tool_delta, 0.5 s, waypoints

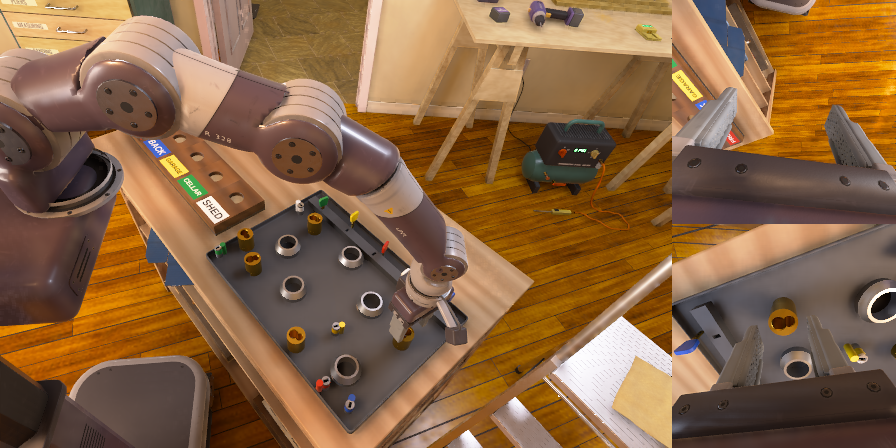R 185 674 343, 0 100 1, -83 0 -55, 48. L -600 455 639, 0 100 0, -99 0 -11, 94. Base. Camera 1555, 6 76 65, 100 -7 0

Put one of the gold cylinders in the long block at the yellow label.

R499500539500501500500 L500500500
